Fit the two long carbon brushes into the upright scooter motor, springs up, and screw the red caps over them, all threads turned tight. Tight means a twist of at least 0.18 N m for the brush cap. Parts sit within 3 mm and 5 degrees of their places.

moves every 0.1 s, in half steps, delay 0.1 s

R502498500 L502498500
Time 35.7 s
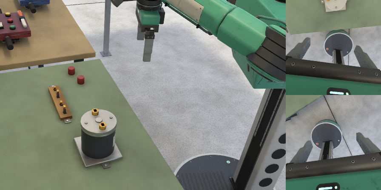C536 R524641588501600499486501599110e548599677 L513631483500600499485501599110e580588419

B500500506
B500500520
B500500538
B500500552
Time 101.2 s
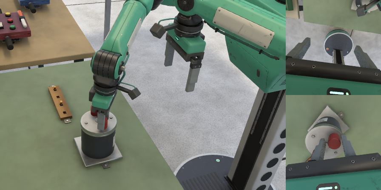C536 R489693468500600500500500400040e519615554 L536631451500600499460501592110e617588408

R501498504502388500500
R503496503502386499500
R501498502500386498500
R501500504500388498500
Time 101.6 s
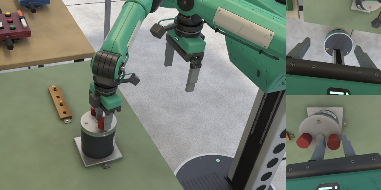C536 R489693468500600501573500431040e518617555 L536631451500600499460501592110e617588408

R501500504502388500500
R503498503502386500500
R503498503502386500500
R501498502502388499500e502512499
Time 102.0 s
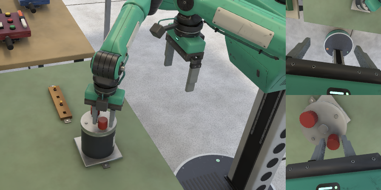C536 R489693468500600500599500516040e517620556 L536631451500600499460501592110e617588408

R501498502502388499500
R501498502502386499500
R501498502500386500500
R501498504500394500500
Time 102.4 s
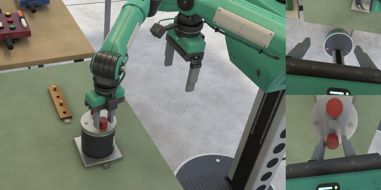C536 R489693468500600500556500583040e516621556 L536631451500600499460501592110e617588408

R501498504500432500500
hold
hold
hold
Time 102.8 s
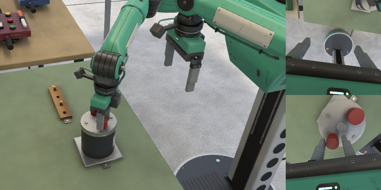C536 R488693468500600500529500596040e516622557 L536631451500600499460501592110e617588408

hold
R503498505500500500500
R502498507
R500498508
hold
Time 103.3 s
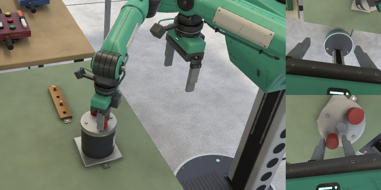C536 R489693469500600500530500596040e515622557 L536631451500600499460501592110e617588408

hold
hold
R503498503500502500460
R503498503500510500500
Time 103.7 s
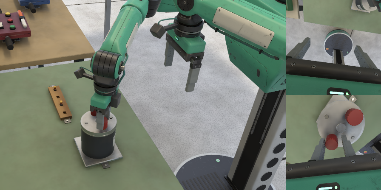C536 R488693468500600499531501595030e515622557 L536631450500600499460501592110e617588408

R503498505500544500500
R504498509500584500500
R504498509500608500500e509492490
R504498509498614500500
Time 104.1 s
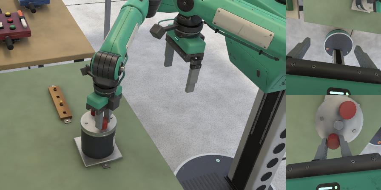C536 R488693468500600500579500562029e516621556 L536631451500600499460501592110e618588408

R503498511498614501500
R502498511498614501500
R503498511498614501500
R503496511498614501500
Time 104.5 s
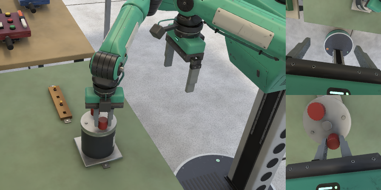C536 R488693468501600500600499496029e517619556 L536631450500600499460501592110e618588408

R503496511500616502500
R503496511500616502500
R503496511500614502500e509488490
R503496511500614502500e509488488
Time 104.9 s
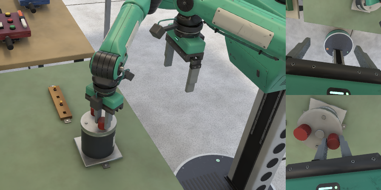C536 R488693468500600499566499425029e517616556 L536631451500600499460501592110e618588408

R503496511500614500500e510490486
R503496511500614500500
R503496511500614500500
R502496511498616501500
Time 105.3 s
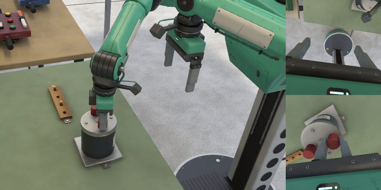C536 R488693468500600500491500400029e519613554 L536631450500600499460501592110e618588408

R502496511498614501500
R502496511498614501500
R502496511498614501500
R502496511496616501500
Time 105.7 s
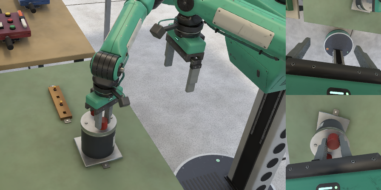C536 R488694468500600501421501438029e520611553 L536631450500600499460501592110e617588408

R502494511496616501500
R502494511498606501500
R502494511500570502500
hold
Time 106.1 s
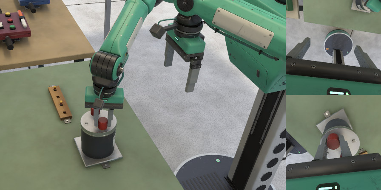C536 R489694468501600500400501504029e522608552 L536631450500600499460501592110e617588408

hold
hold
R503496505500500500500
hold
hold
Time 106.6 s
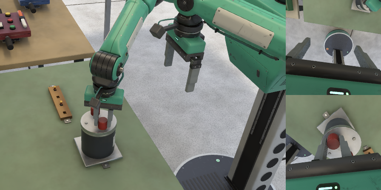C536 R489694468501600500400501505029e522609551 L536631451500600499460501592110e617588408

hold
R501498502
hold
hold
hold
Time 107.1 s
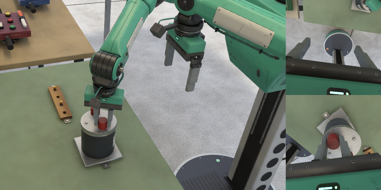C536 R489694468501600500400501505029e522609551 L536631451500600499460501592110e617588408

R502496507500500502511
R502494509500492502500
R500494508501454502500
R501498506502414500500
R501500504502392499500
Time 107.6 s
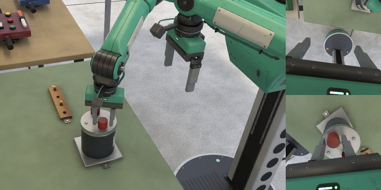C536 R489693469500600500401500483040e521609552 L536631451500600499460501592110e617588408

R501498504502388499500
R501498502502388500500
R503498503502386500500
R503498503502386500500
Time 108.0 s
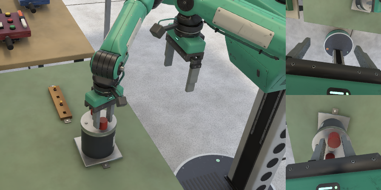C536 R488693469500600500443500418040e519613554 L536631451500600499460501592110e617588408

R501500502502388499500
R501500504502388499500
R501498504502386500500
R501498502500386500500e498512500
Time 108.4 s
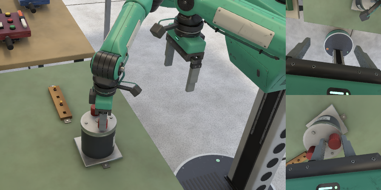C536 R488693469500600500531500405040e518616555 L536631451500600499460501592110e617588408

R501498502502386499500
R501498502502386499500
R503498503502386500500
R501498502500386500500
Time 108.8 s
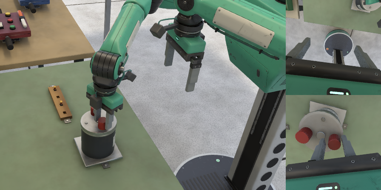C536 R488693469500600501586500449040e517618556 L536631451500600499460501592110e618588408

R501498502502388499500
R501498504502388499500
R503498503502386500500
R501498502500386500500
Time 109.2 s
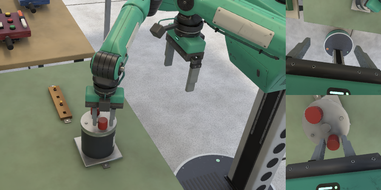C536 R488693469500600500596500527040e516621556 L536631451500600499460501592110e617588408

R501498502502386499500
R501498504502388499500e502512492
R503498503502386500500
R501498502502386500500
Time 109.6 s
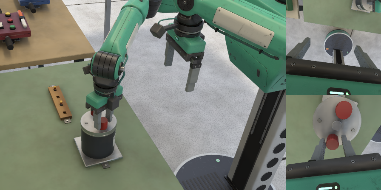C536 R488693469500600500546500589040e516622557 L536631451500600499460501592110e618588408

R501498502502394499500
R501498502500432498500
R501498504500474500500
hold
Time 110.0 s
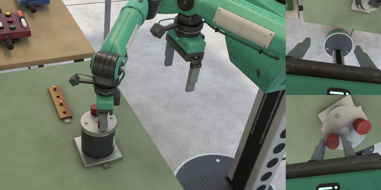C536 R488693469500600500487500599040e515624557 L536631451500600499460501592110e617588408

R503498503500500500500
R503498503500500500460
R501498502
R501498502500510500500
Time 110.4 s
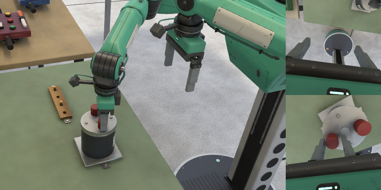C536 R489693468500600500486500599029e516624557 L536631451500600499460501592110e618588408

R501498506498548500500
R501498506498586501500
R500498508498608501500e504492493
R500498508498610501500e504492493
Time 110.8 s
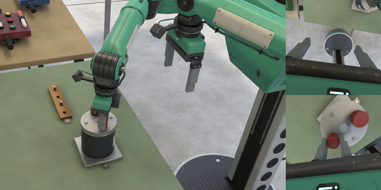C536 R489693468500600500545500589029e516622556 L536631450500600499460501592110e617588408

R500498508498586500500e504494493
R500498510498558501500e501498494
R500496510500542502500e503500497
R500496510500540502500e501504496
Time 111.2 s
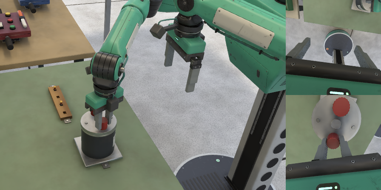C536 R489693468500600500575500567029e516621556 L536631450500600499460501592110e617588408

R500496510500540502500
R502496511500544502500
R502496511500570502500
R502496511498598501500
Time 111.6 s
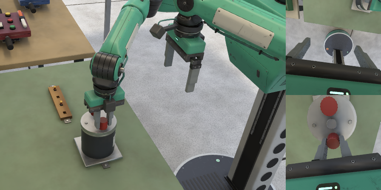C536 R488693468501600500596499527029e517621556 L536631450500600499460501592110e617588408

R502496511498612501500
R501496513500610502500
R503496513501584502500
R503496511501558502500
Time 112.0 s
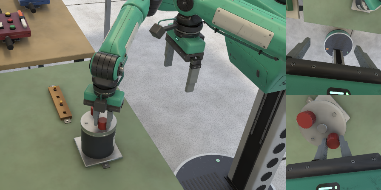C536 R488694468500600499592499462029e517619556 L536631450500600500460501592110e617588408

R503496511501542502500
R503496511502540500500
R503496511502538500500
R503496511502544500500
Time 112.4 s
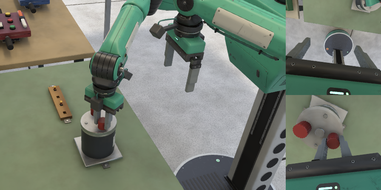C536 R488694468500600499580499440029e517618556 L536631451500600499460501592110e618588408

R503496511500570500500e507492489
R505496512500596500500
R505496512500610500500
R506496510500614500500
